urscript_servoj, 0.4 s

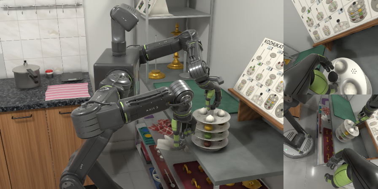R joints 75 100 -61 122 118 -85 -50, 278 -380 223, -7 -22 -97, 26 94 -23, 18, tips 15 31 124, 23 63 126, 6 63 125, -10 40 66, -21 39 60. L joints 109 1 -103 96 83 -105 138, 445 -10 206, 2 2 -100, -66 -75 -2, 39, tips 16 -20 124, 24 -74 125, 6 -74 125, -10 -40 66, -22 -39 59. Torso joints 456. Base. Camera 238 -1361 800, -8 92 -37, 100 8 -1
servoj([1.3067, 1.7437, -1.0698, 2.1338, 2.0598, -1.4866, -0.8677]) # right
rq_move(208) # right
set_thumb([0.015, 0.031, 0.124]) # right
set_index([0.023, 0.063, 0.126]) # right
set_middle([0.006, 0.063, 0.125]) # right
set_ring([-0.010, 0.040, 0.066]) # right
set_little([-0.021, 0.039, 0.060]) # right
servoj([1.9026, 0.0244, -1.7965, 1.6729, 1.4478, -1.8384, 2.4133]) # left
rq_move(152) # left
set_thumb([0.016, -0.020, 0.124]) # left
set_index([0.024, -0.074, 0.125]) # left
set_middle([0.006, -0.074, 0.125]) # left
set_ring([-0.010, -0.040, 0.066]) # left
set_little([-0.022, -0.039, 0.059]) # left
set_torso([0.456])
set_base([0.000, 0.000, 0.0000])

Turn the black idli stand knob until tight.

servoj([1.3075, 1.7442, -1.0687, 2.1363, 2.0606, -1.4865, -0.8654]) # right
rq_move(209) # right
set_thumb([0.015, 0.032, 0.124]) # right
set_ring([-0.010, 0.041, 0.066]) # right
servoj([1.8511, -0.0763, -1.7819, 1.4158, 1.6292, -2.0125, 2.7147]) # left
rq_move(182) # left
set_thumb([0.015, -0.025, 0.124]) # left
set_index([0.024, -0.066, 0.125]) # left
set_middle([0.006, -0.066, 0.125]) # left
set_little([-0.021, -0.039, 0.059]) # left
set_base([0.000, 0.000, -0.0002])
